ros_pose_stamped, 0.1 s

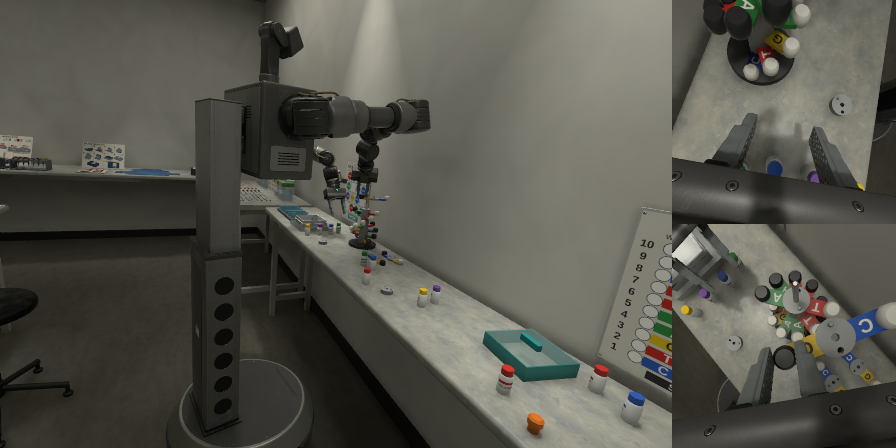R 526 41 262, 25 32 -91, 78 -63 0, 24. L 550 240 135, -6 -54 -84, -99 11 -1, 58. Base. Camera -413 -1085 467, 57 79 -24, 82 -56 9
right_pose: {position: {x: 0.5258, y: 0.0406, z: 0.2619}, orientation: {x: -0.882, y: -0.423, z: -0.187, w: 0.091}}
right_gripper: {position: 0.0237}
left_pose: {position: {x: 0.5502, y: 0.2395, z: 0.1353}, orientation: {x: 0.639, y: -0.716, z: 0.189, w: 0.208}}
left_gripper: {position: 0.0575}
base: {forward: 0.0000, left: 0.0000, turn_left: 0.000}

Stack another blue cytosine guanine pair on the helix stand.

right_pose: {position: {x: 0.5362, y: 0.0852, z: 0.2780}, orientation: {x: -0.883, y: -0.419, z: -0.190, w: 0.087}}
right_gripper: {position: 0.0139}
left_pose: {position: {x: 0.5503, y: 0.2400, z: 0.1353}, orientation: {x: 0.639, y: -0.716, z: 0.189, w: 0.208}}
